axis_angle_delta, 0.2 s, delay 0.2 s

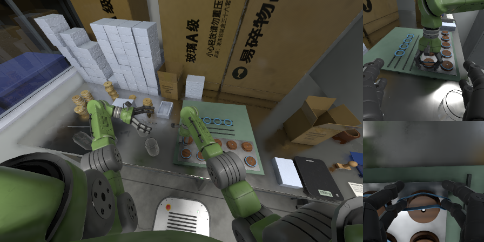R 513 51 797, 0 11 -99, 100 0 0, 60, tips 19 -38 147, 18 38 147, -18 38 147, -18 -38 146. L 505 240 978, 15 -90 -40, -99 -17 0, 126, tips 19 73 146, 18 -73 147, -18 -73 147, -18 73 147. Base. Camera 108 12 1510, 61 8 -79, 13 -99 0

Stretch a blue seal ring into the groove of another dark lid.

right position: 0.0 -2.1 0.4; rotation: 1.00 -0.10 0.02 3.1; gripper: 6.0; thumb: 0.0 0.0 0.0; index: 0.0 0.1 0.0; middle: 0.0 0.5 0.0; ring: 0.0 -0.6 0.0
left position: 0.0 0.0 0.0; thumb: 0.0 0.0 0.0; index: 0.0 0.0 0.0; middle: 0.0 0.0 0.0; ring: 0.0 0.0 0.0
base: 0.0 0.0 0.0
